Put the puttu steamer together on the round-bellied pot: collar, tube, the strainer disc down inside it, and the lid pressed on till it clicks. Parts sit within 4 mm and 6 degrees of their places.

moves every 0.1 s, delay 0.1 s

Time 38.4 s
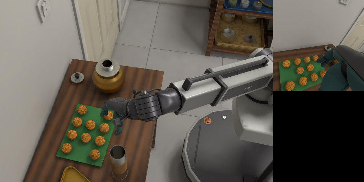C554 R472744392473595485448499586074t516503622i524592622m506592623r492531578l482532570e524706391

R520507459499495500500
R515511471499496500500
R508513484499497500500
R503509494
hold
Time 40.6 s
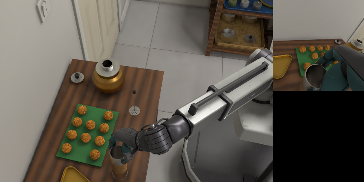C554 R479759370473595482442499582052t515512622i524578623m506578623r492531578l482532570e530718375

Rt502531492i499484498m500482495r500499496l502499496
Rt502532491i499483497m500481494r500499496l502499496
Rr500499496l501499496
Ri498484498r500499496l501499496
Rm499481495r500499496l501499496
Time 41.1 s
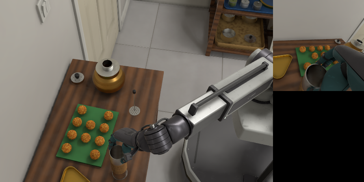C554 R479759370474595482442500582049t515514622i524577623m506577623r492529572l483531564e530718375

Rr500499496l501500496
Rr500499496
Rr500499496
R499499502r500500496l500501498
hold
R499494501
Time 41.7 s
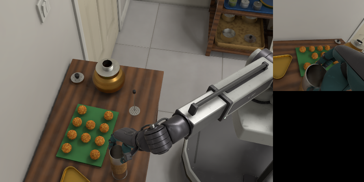C554 R479759370474595482442500582049t515514622i524578623m506578623r492528566l484531558e530718375

R499486501499501500500r499500497
R498475504499502500500
R495465510500503500500
R491461518500503500500
R487463528500504500500
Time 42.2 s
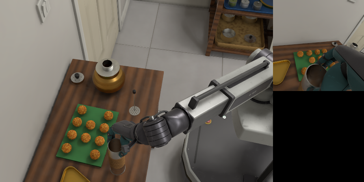C554 R477747373473595482445500583049t515514622i524577623m506578623r492528565l483531557e528710376

R483469537500504500500
R481477545500504500500
R481482549500504500500
R482484551501504500500
R484484552501504500500
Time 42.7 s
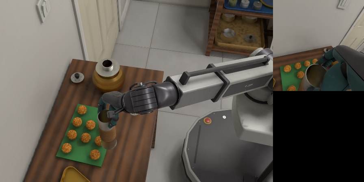C554 R469734394472595484451501587049t515514622i524577623m506578623r492528565l483531557e520697390

R486485553500504500500
R488486553500504501500
R489485554501504501500
R491484555501504500500
R493484553500504500500
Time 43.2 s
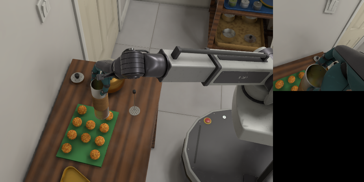C554 R462726422471595486457500590049t515514622i524577623m506578623r492528565l483531557e513691412

R495484554500504500500
R497485555501504500500
R499485555501504501500
R501484554500504501500
R503484554500504500500
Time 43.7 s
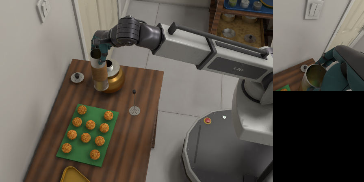C554 R460718450470595488463500593049t515514622i524577623m506577623r492528565l483531557e510684434

R505485554501505500500
R506489550501504500500
R506496544500504500500
R506503533
R504510520501502500500
